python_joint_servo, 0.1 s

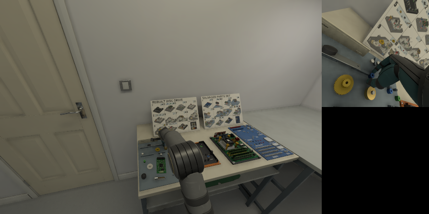R joints -15 32 -14 93 -18 23 39, 603 10 19, 0 0 -100, 95 -32 0, 10, tips 13 23 105, 13 55 106, 5 36 62. Torso joints 427. Base. Camera 30 142 629, 87 -16 -46, -18 -98 0
arm.servo_j([-0.257, 0.558, -0.238, 1.622, -0.315, 0.397, 0.672])
arm.gripper.move(0.010)
arm.move_thumb(0.013, 0.023, 0.105)
arm.move_index(0.013, 0.055, 0.106)
arm.move_middle(0.005, 0.036, 0.062)
torso.move(0.427)
base.move(0.000, 0.000, 0.000)

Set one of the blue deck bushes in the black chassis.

arm.gripper.move(0.002)
arm.move_thumb(0.013, 0.028, 0.105)
arm.move_index(0.013, 0.050, 0.106)
